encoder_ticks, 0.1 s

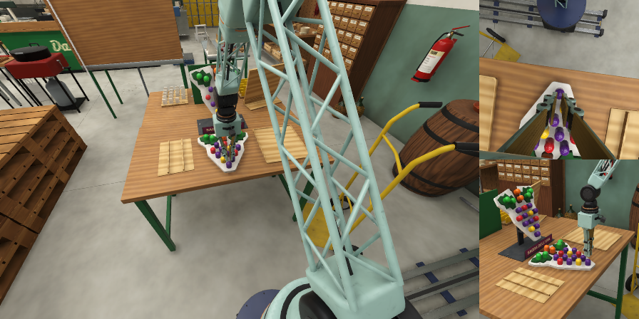R joints -6 42 108 0 30 6, 765 82 918, 0 0 -100, 0 100 0, 12. Torso joints 158. Camera 59 191 1591, 69 -17 -70, -23 -97 0
1976,2522,3282,2049,2387,2120,12,158

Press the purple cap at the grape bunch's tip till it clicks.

1978,2487,3267,2049,2436,2117,52,158
